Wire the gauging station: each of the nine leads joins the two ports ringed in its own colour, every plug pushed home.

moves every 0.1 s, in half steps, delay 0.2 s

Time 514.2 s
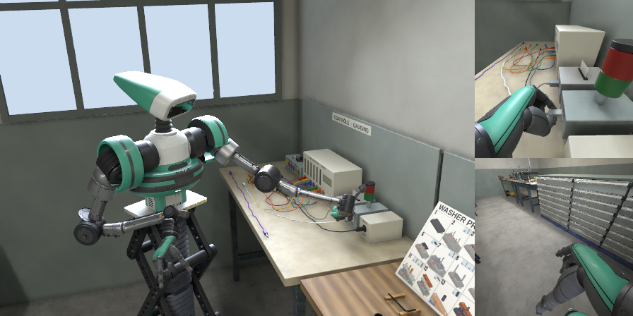C517 R437689534542580457429500430072t515488623i515606624m506543574r490540566l478539560e353668584 L612697642552578533548506412000t509453620i514432627m507455562r490457556l478459551e523643631

L511498498t505488494i504526492
L508498501t500501500i500501500
L504498502i500499500
L501500504t501501500i500499499
L494500505t501502500i500499499
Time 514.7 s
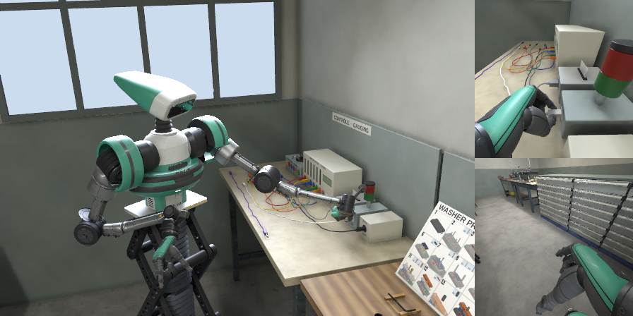C517 R437689534542580457429500430072t515488623i515606624m506543574r490540566l478539560e353668584 L613697642553578533547505412000t508454620i514430627m507455562r490457556l478459551e522645632

L491498505t501503500
L484492500t503513503i500498500m500501504r500500503l500500502
L479482494t505516504i500501500m500502507r500501503l500501503
L467472486t505514503i501504499m500502507r500502507l501502506
L455466481t503506502m499500506r500501504
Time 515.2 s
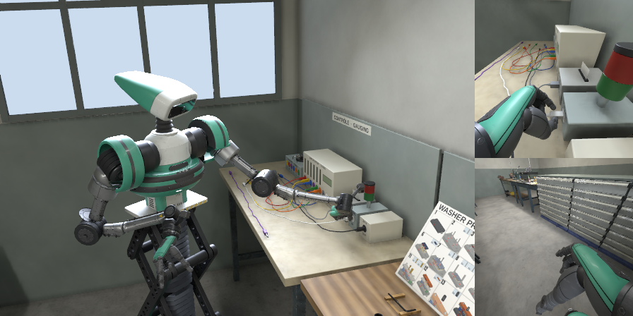C517 R437689534542580457429500430072t515488623i515606624m506543574r490540566l478539560e353668584 L610696643553578532546505412009t511466623i514428626m507457566r490458558l478459553e518651634

L439462476l500500503
L434458475i500502500m500499504r500500502l500500502
L435462477t501500500m500500502
L443468480m500499502r500500502
L454476484r500500502l500500501e471518494
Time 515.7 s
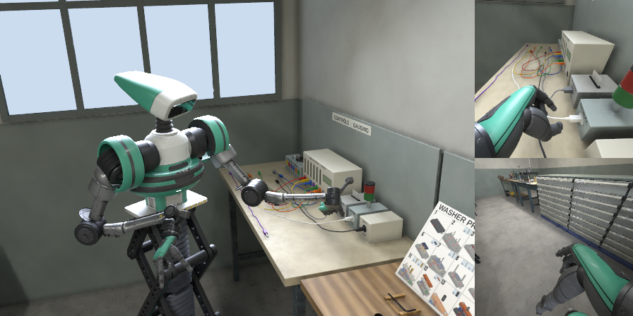C517 R437689534542580457429500430072t515488623i515606624m506543574r490540566l478539560e353668584 L595686637554578532546504411012t514473624i515433626m506457573r490459564l478460558e507661636

L467484486e473512484
L481492493e481506484
L493496498r500501501
hold
hold
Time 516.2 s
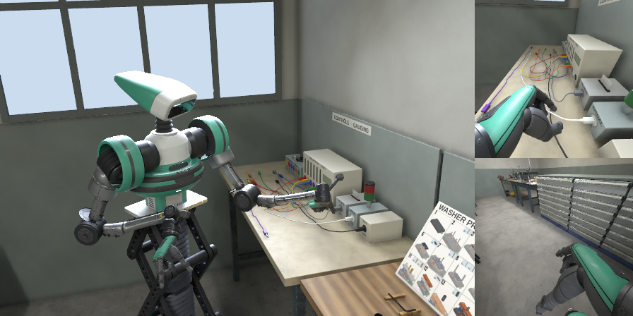C517 R437689533542580457429500430072t515488623i515606624m506543574r490540566l478539560e353668584 L587682634553578532546504412013t515473624i515433626m506456574r490459566l478461559e501664634

B499500501
B491501511
B476503528
B460505546
B450506556
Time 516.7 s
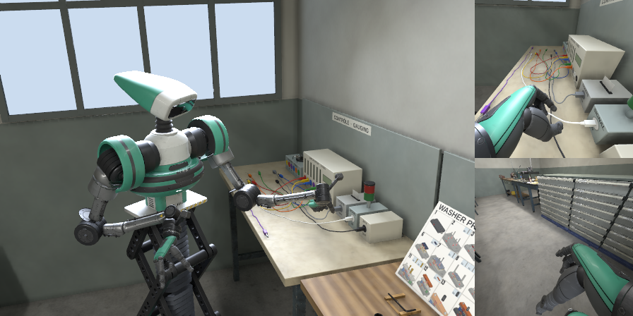C517 R439690536543581459431500427072t515488623i515606624m506543574r490540566l478539560e352668585 L585683641552578535550506413013t515473624i515433626m506456574r490460566l478461559e498664639

B450506556
B458505547
B474503531
hold
hold
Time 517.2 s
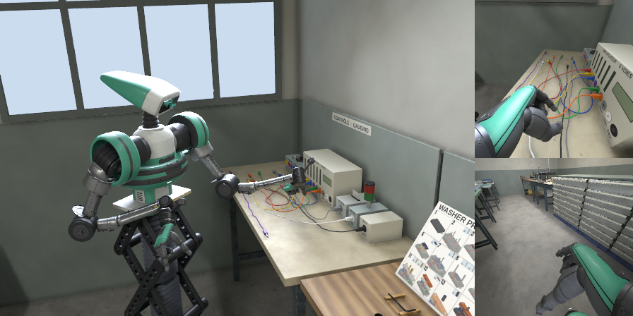C517 R436689559550580466445500417072t515488623i515606624m506543574r490540566l478539560e344667590 L562681689546578542564504423013t515473624i515433626m506456574r490460566l478461559e478664669

hold
hold
hold
hold
hold
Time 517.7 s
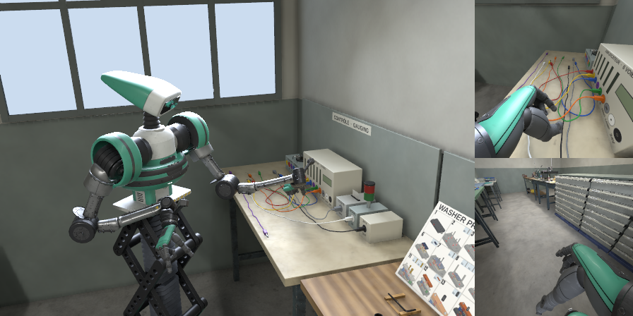C517 R438690557550580467445500417072t515488623i515606624m506543574r490540566l478539560e344668590 L564682687545578543564505423013t515473624i515433626m506456574r490460566l478461559e479664668

hold
hold
hold
L486502493500506500500t500501500i500499500
L471504485500512500500
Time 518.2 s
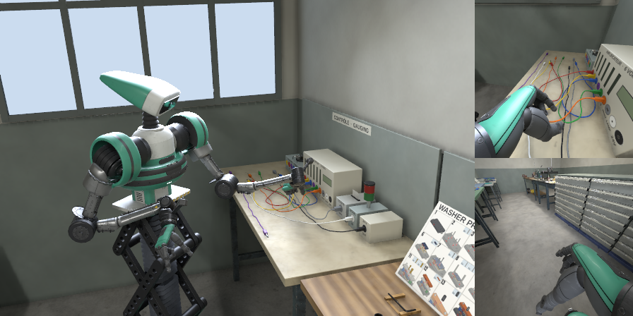C517 R437690558550580467445500417072t515488623i515606624m506543574r490540566l478539560e344668590 L563682687545578543564505423013t515473624i515433626m506456574r490460566l478461559e479664669

L465504480500522500500
L467504481500532500500
L469504482498536501500
L470504484498538501500
L470504484501538502500
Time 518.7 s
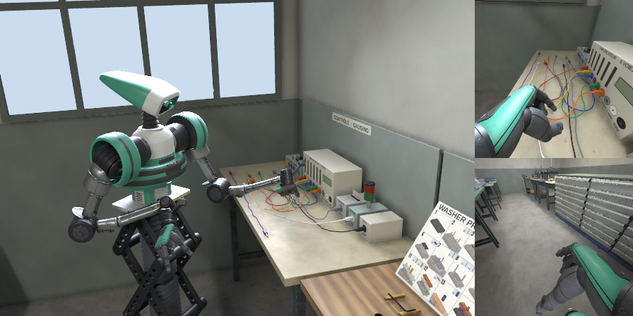C517 R437690558550580467445500417072t515488623i515606624m506543574r490540566l478539560e344668590 L556683682553579531546504411014t515474624i515432626m506456574r490460566l478461559e466671673

L471504485501538502500
L471504485500536500500
L473504487498536501500
L474504485498538501500e451506547
L474504485500538500500e454502553
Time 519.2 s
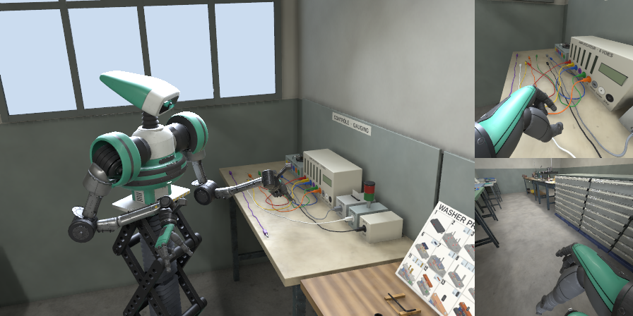C517 R437689558550580467445500417072t515488623i515606624m506543574r490540566l478539560e344668590 L549684678559579514517505402014t515474624i515432626m506456574r490460566l478461559e454675680

L473504487500538500500e460498564
L473504487500536500500e466492574
L474504485500538503500e468486570
L474504485500538503500e464484560
L474506485498538501500
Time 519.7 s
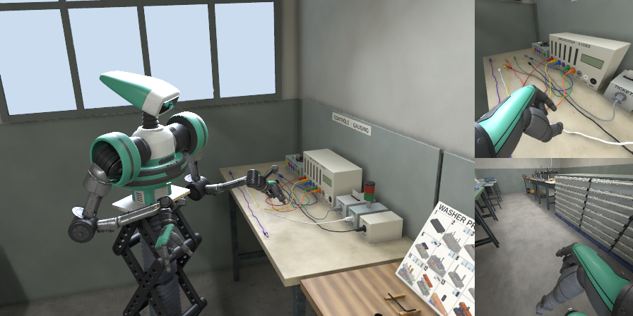C517 R437689558550580467445500417072t515488623i515606624m506543574r490540566l478539560e344668590 L541686672559580491480504402014t515474624i515432626m506456574r490460566l478461559e441675698

L474506485498538501500e453484543
L474504485498538501500
L476504484500538500500
L476504484500538500500
L477504486498536501500
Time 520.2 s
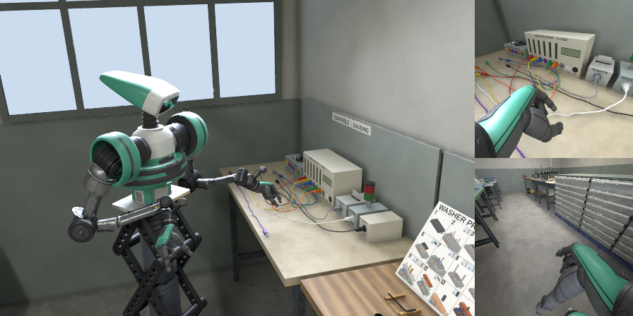C517 R437689558550580467445500417072t515488623i515606624m506543574r490540566l478539560e344667590 L534687668551581472448503415014t515474624i515432626m506456574r490460566l478461559e430670711

L477504486498536501500
L476506484500538500500e484460558
L476506484500538500500e491456560
L476506484498538501500
L477504483498538501500
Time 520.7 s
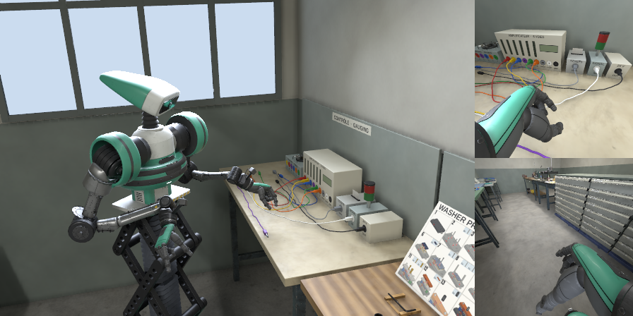C517 R437690558550580467445500417072t515488623i515606624m506543574r490540566l478539560e344667590 L527689663538581457423503437014t515474624i515432626m506456574r490460566l478461559e426660725

L477506483498538501500
L480508483498538501500
L480510483498538501500
L477514480498536501500e528452545
L476520476500534500500
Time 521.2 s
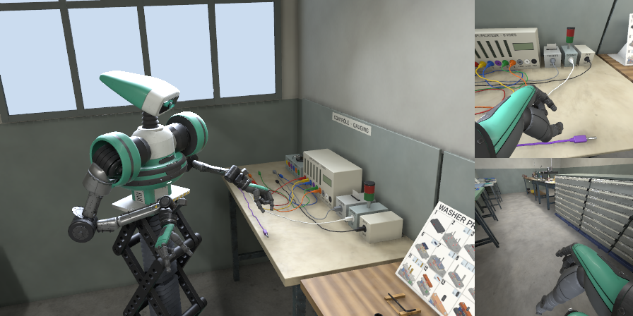C517 R437689558550580467445500417072t515488623i515606624m506543574r490540566l478539560e344667590 L520691658520581445406501466014t515474624i515432626m506456574r490460566l478461559e427649737

L478530471500526500500
L481540472500514500500
L488538476500506500500
L497530484
L501516492
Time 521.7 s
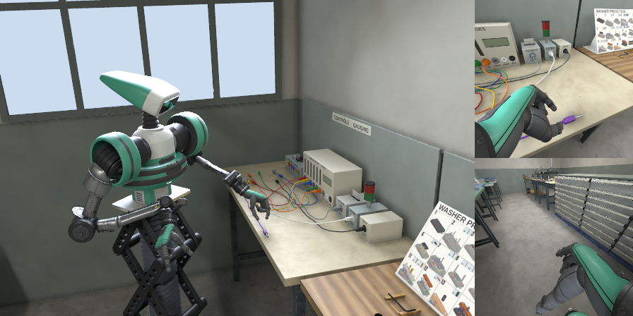C517 R437689558550580467445500417072t515488623i515606624m506543574r490540566l478539560e344668590 L515699651510581443401501485014t515474624i515432626m506456574r490460566l478461559e431647739

hold
hold
hold
L505508490498498501500
L509518479498496501500
L512526474501494502500
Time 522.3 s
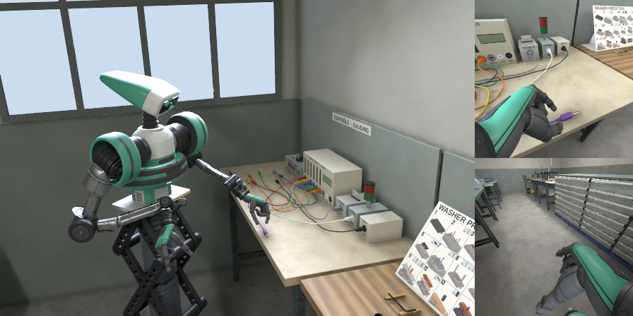C517 R437689558550580467445500417072t515488623i515606624m506543574r490540566l478539560e344668590 L515701650509581442401501485014t515474624i515432626m506456574r490460566l478461559e431649738

L512530474501494502500
L509528479
L502520487
L500508494
hold
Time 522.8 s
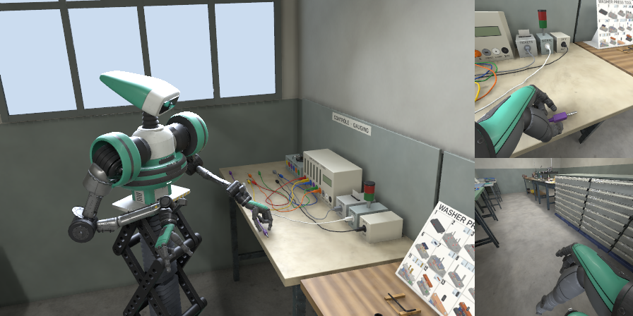C517 R437690558550580467445500417072t515488623i515606624m506543574r490540566l478539560e344668590 L517708644511581443402500481014t515474624i515432626m506456574r490460566l478461559e432657731

L500500500
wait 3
Lt500495500i500506500
hold
Lt500495500i500506500
Lt500496500i501506500
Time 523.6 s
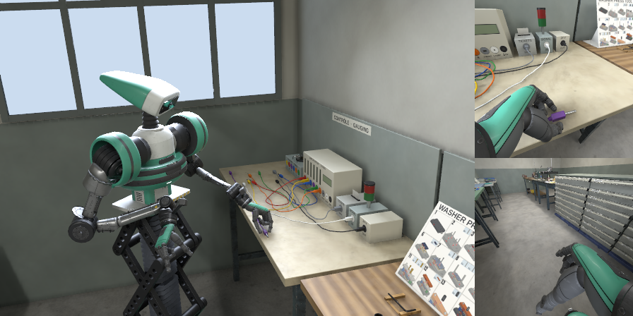C517 R437689558550580467445500417072t515488623i515606624m506543574r490540566l478539560e344668590 L517709644511581443402500481011t515471624i515435626m506456574r490460566l478461559e432657730

Lt500496500i501506500
Lt500496500i501506500
Lt500496499i501506498
Lt501486495i502515494m500500497r500499498l501500498
Lt502477490i504523489r500500497
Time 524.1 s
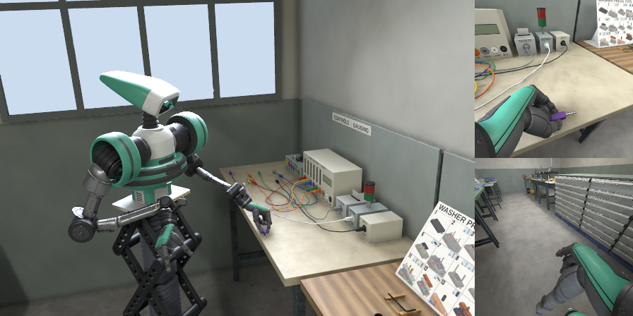C517 R437689558550580467445500417072t515488623i515606624m506543574r490540566l478539560e344668590 L517709644511581443402500481003t515467625i516441627m506456574r490460566l478461559e432657730

Lt503474489i505524488m500500497r500500497l501499497
Li505524489m500500497r500500497
Lm500500497r500500497l500500498
Lm500500497r500500497l500500498
Lm500500497r500500497l500500498
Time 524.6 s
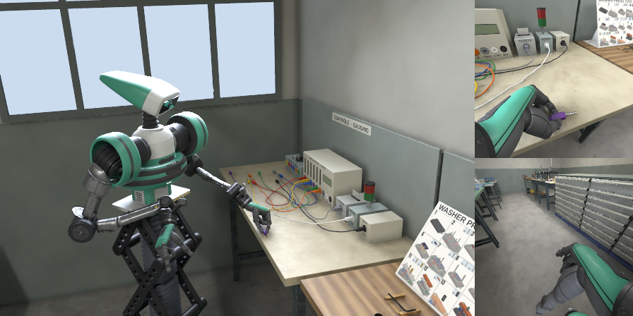C517 R437689558550580467445500417072t515488623i515606624m506543574r490540566l478539560e344668590 L517709644511581443402500481001t515466624i516443625m506456570r490460562l479460556e432657730

hold
L500490500m500500497r500499497l500499498
L500474500
L501454502500498500500m500500497l500499498e507488515
L501434504500492500500r499499499e505488512
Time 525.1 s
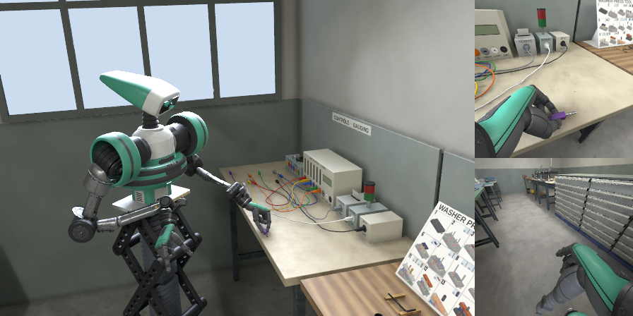C517 R437689558550580467445500417072t515488623i515606624m506543574r490540566l478539560e344668590 L517707644511581443402500481001t515466624i516443625m506456565r490459558l478459552e432657731

L508432522500484500500
L521446548500472500500
L530468572500464500500m500499499r500499499
L534482579500462500500e468504491
L535488581502462499500e477506491
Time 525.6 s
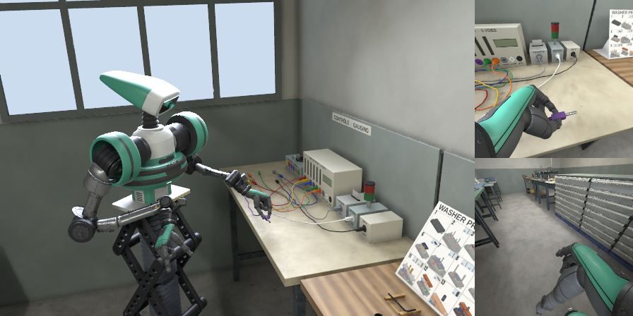C517 R437690558550580467445500417072t515488623i515606624m506543574r490540566l478539560e344667590 L522693653521581446407500463001t515466624i516443625m507455563r490458557l478458551e429655732

L537490582502462499500
L537492582502462499500
L537492579500462500500e493514480
L537492579500462500500e501514483
L538490581500462500500e508516482
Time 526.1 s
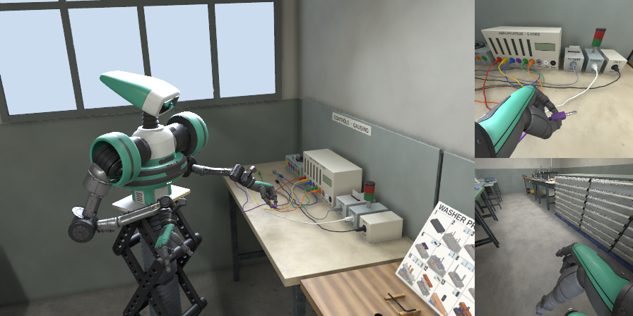C517 R437689558550580467445500417072t515488623i515606624m506543574r490540566l478539560e344668590 L531691672537581455422500437002t515466624i516443625m507454563r490458556l478458551e424657729

L537492582502462499500e513520481
L537492579502462499500e520522480
L537492579501462502500e527522479
L537490579501462502500e534518481
L537492579500462500500e538516483
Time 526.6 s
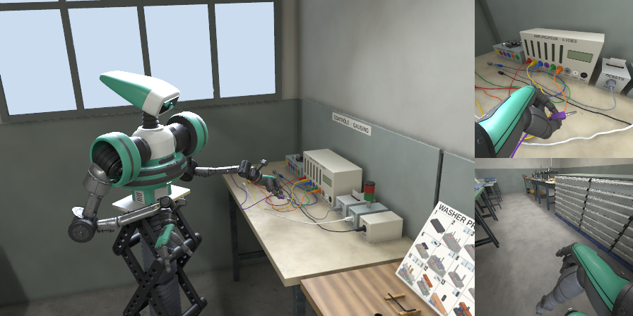C517 R437690558550580467445500417072t515488623i515606624m506543574r490540566l478539560e344668590 L542688696551581471450500413002t515466624i516443625m507454563r490458556l478458551e428662723

L538492578502462499500e542516485
L540492579502462499500e551514485
L538490578500462500500e555510487
L538490578500462500500e558508487
L538490578501462502500e562504489
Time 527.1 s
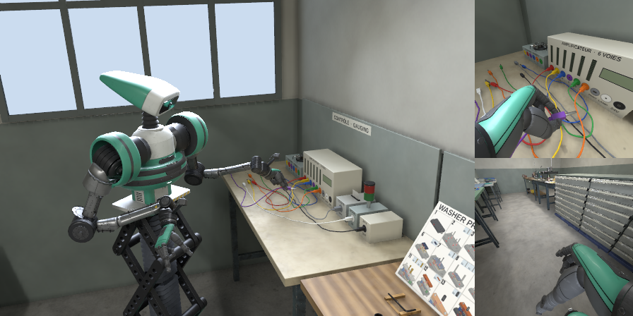C517 R437690558550580467445500417072t515488623i515606624m506543574r490540566l478539560e344668590 L552687715557581488478501402002t515466624i516443625m507454563r490458556l478458551e437665720

L541496578501462502500e566500488
L544502576500462500500e570494487
L550516567502466499500e572490485
L555532558502470499500e572488483
L554544541502480499500e565488483
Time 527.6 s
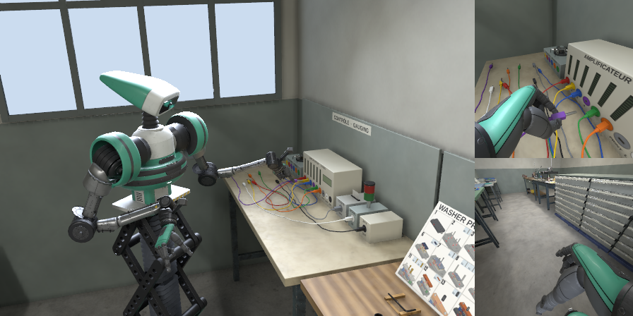C517 R437689558550580467445500417072t515488623i515606624m506543574r490540566l478539560e344667590 L564686738558581509515501401002t515466624i516443625m507454563r490458556l478458551e457665716

L545546525500490500500
L535542512
L525532505
L514520501
L506508500
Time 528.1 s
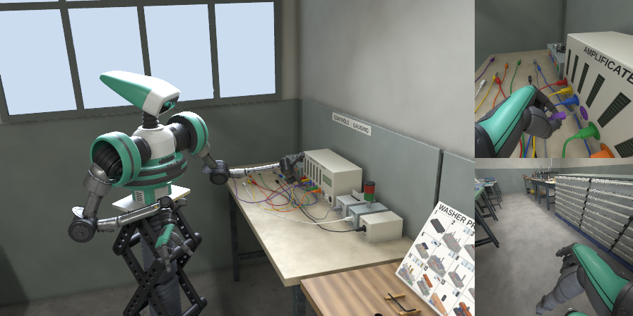C517 R437689558550580467445500417072t515488623i515606624m506543574r490540566l478539560e344667590 L575697745556581515524501403002t515466624i516443625m507454563r490458556l478458551e469663712

hold
hold
L503500497
L506500498500500503500
L511498498
L514498501
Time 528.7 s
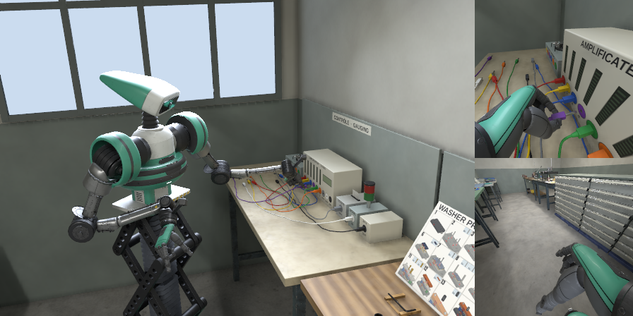C517 R437689558550580467445500417072t515488623i515606624m506543574r490540566l478539560e344667590 L576698745556581515524501403002t515466624i516443625m507454563r490458556l478458551e470662712

L513500502
L511498504
L510500502
L510498502
L507500502
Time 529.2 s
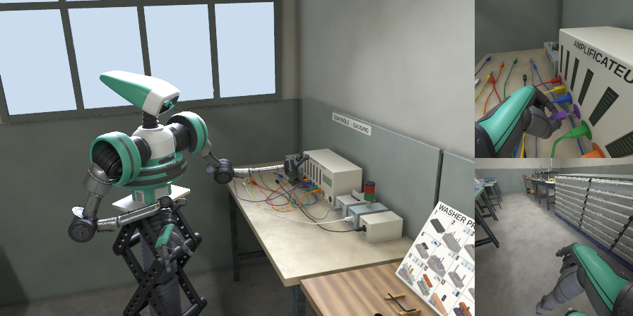C517 R437689558550580467445500417072t515488623i515606624m506543574r490540566l478539560e344667590 L580698745556582515524502403002t515466624i516443625m507454563r490458556l478458551e474661711

hold
hold
hold
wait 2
L499500498
hold
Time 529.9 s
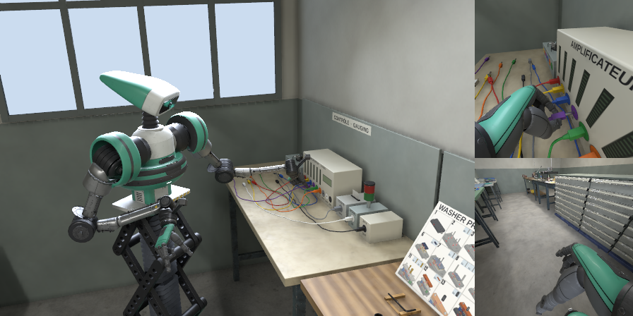C517 R437689558550580467445500417072t515488623i515606624m506543574r490540566l478539560e344667590 L581698745556582515524502403002t515466624i516443625m507454563r490458556l478458551e475661711

L499500498
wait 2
L506500500
L511500501
L514498501
L514498501
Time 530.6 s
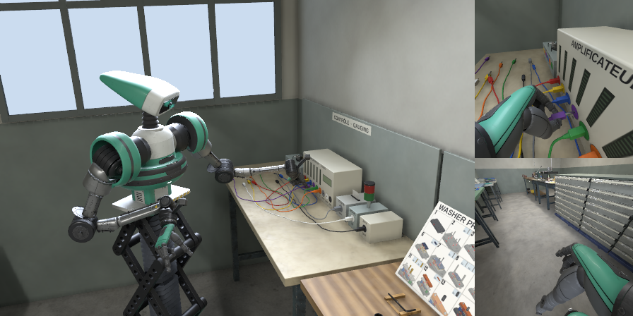C517 R437689558550580467445500417072t515488623i515606624m506543574r490540566l478539560e344667590 L581698745556582515524502403002t515466624i516443625m507454563r490458556l478458551e475660710

hold
hold
hold
L501498502
L496498501
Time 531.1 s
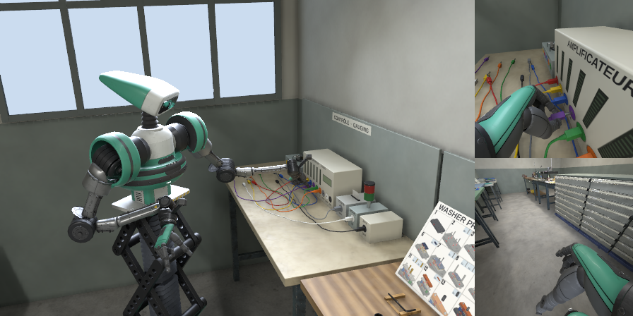C517 R437689558550580467445500417072t515488623i515606624m506543574r490540566l478539560e344667590 L582698746555582515524502403002t514465624i516443626m507454563r490458556l478458551e477659710

L499500498
L503500497
L507496502
L507496508
L508498503
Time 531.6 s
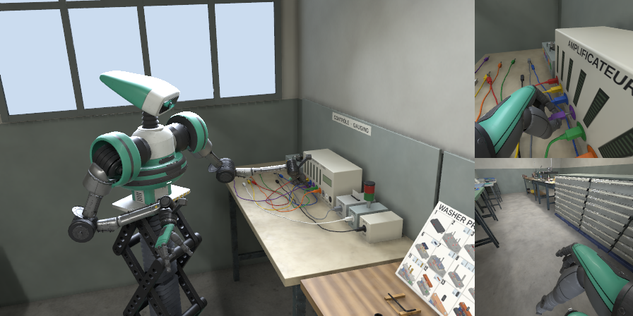C517 R437689558550580467445500417072t515488623i515606624m506543574r490540566l478539560e344667590 L582698745555582515524502403002t515465624i516443626m507454563r490458556l478458551e476660710

L509500498t505476490i505525488r500499500
L509500498
L508500501
hold
L507498502
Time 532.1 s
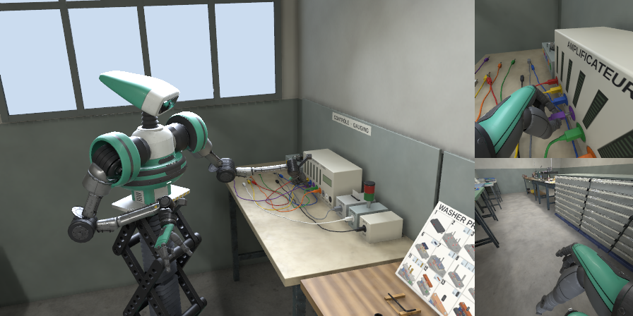C517 R437689558550580467445500417072t515488623i515606624m506543574r490540566l478539560e344667590 L582698746555582515524502403002t515465624i516443625m507454563r490457556l478458551e477659710

hold
hold
L502498499
L497498497
L500500497
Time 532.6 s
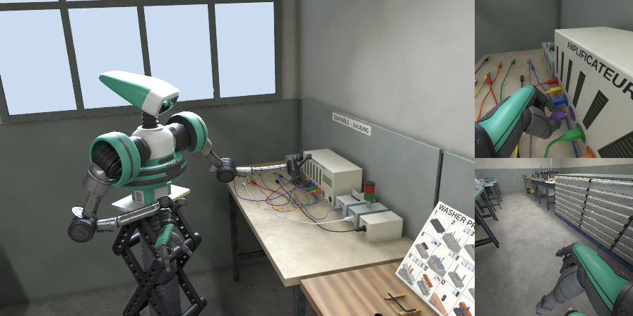C517 R437689558550580467445500417072t515488623i515606624m506543574r490540566l478539560e344667590 L582698746555582515524502403002t515465624i516443625m507454563r490457556l478458551e476660710

L504502499
L504502502
L505502506
L508500503
L510498499
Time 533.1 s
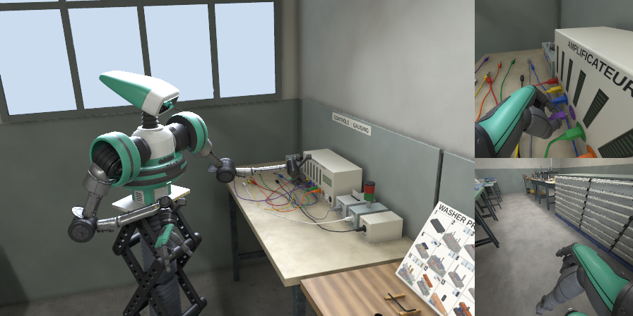C517 R437689558550580467445500417072t515488623i515606624m506543574r490540566l478539560e344667590 L582698746555582515524502403002t515465624i516443625m507454563r490457556l478458551e476660710

hold
L508500501
hold
hold
hold
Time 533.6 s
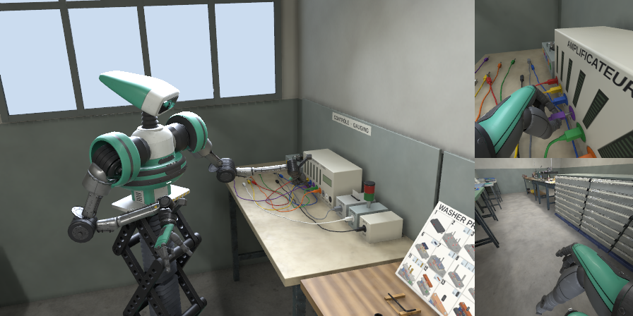C517 R437689558550580467445500417072t515488623i515606624m506543574r490540566l478539560e344667590 L582698746555582515524502403002t515465624i516443625m507454563r490457556l478458551e477660710

L501500502
L494500500
L497498497
L500496497
L501494502
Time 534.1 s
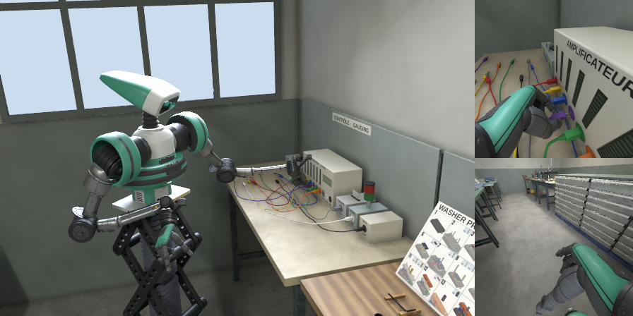C517 R437689558550580467445500417072t515488623i515606624m506543574r490540566l478539560e344667590 L582698746556582515524502403002t516466624i516443625m507454563r490457556l478458551e476660710

L502494506
L503496503
L504500499
hold
L504498499
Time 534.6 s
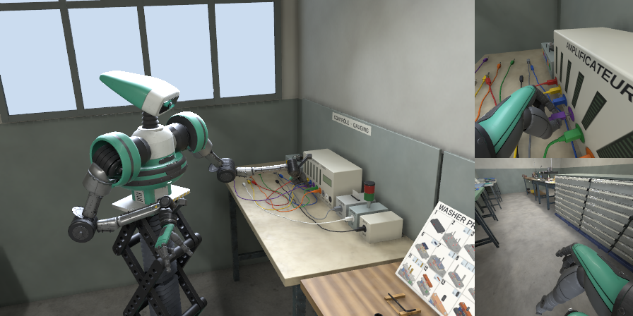C517 R437689558550580467445500417072t515488623i515606624m506543574r490540566l478539560e344667590 L583698746555582515524502403002t515466624i516443625m507454563r490457556l478458551e477659710

hold
hold
L507498499497496497500t505471488i506530485
L511498498495492497500t507458476i510541472
L517498498492488497500t508456474i511543470
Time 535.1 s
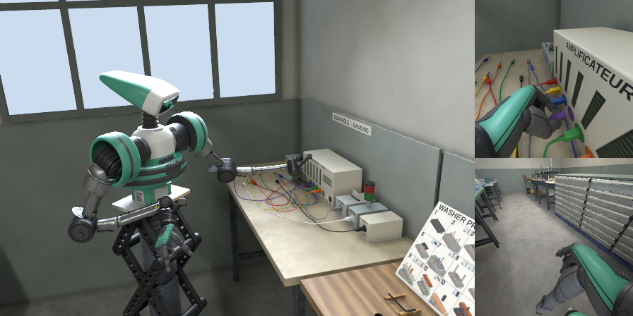C517 R437689558550580467445500417072t515488623i515606624m506543574r490540566l478539560e344667590 L583698746556582515525501403002t515465624i516443625m507454563r490457556l478458551e477659709

L520498499490488498500i511544469
L517498498493492498500i511546468
Lt510461476i512548466
L513500502t510463477i512550465
hold
